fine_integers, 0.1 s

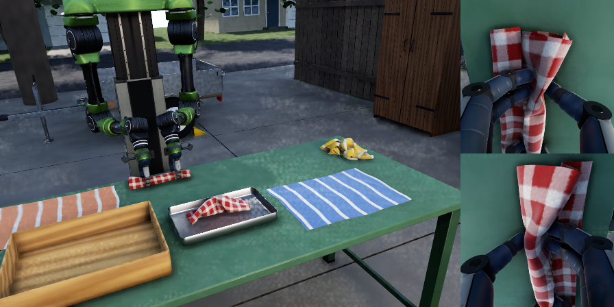R 454 -84 18, -2 0 -100, -100 -2 2, 18, tips 0 -18 146, 12 17 148, -12 16 147. L 448 47 19, -3 0 -100, 100 3 -3, 8, tips 0 12 143, 12 -13 145, -12 -14 145. Base. Camera 1804 -194 673, -87 31 -39, 36 93 -5
45384,-8405,1816,22378,-21863,-160,1802,0,-1825,14616,1152,1727,14757,-1151,1648,14697,44836,4675,1882,-21760,-22356,281,838,0,1180,14312,1151,-1288,14486,-1152,-1447,14489,0,0,0

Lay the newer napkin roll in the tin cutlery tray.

45412,-8417,1716,22385,-21863,-147,135,0,-879,14207,1152,878,14402,-1151,1003,14440,44784,4668,1826,-21756,-22352,282,6,0,701,14116,1151,-909,14366,-1151,-983,14360,-7,-9,0
